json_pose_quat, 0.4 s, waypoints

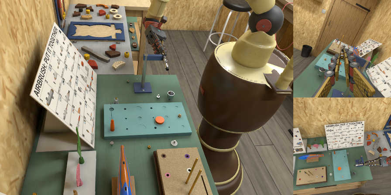R 438 -1 169, -6 100 -1, 89 6 46, 9. Base. Camera 634 854 713, -13 -72 -68, -99 9 10
{"arm": {"position": [0.438, -0.001, 0.169], "rotation": [0.386, -0.351, -0.617, -0.590], "gripper": 0.009}, "base": [0.000, 0.000, 0.000]}

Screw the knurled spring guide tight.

{"arm": {"position": [0.439, -0.001, 0.172], "rotation": [0.615, -0.588, -0.387, -0.355], "gripper": 0.007}}
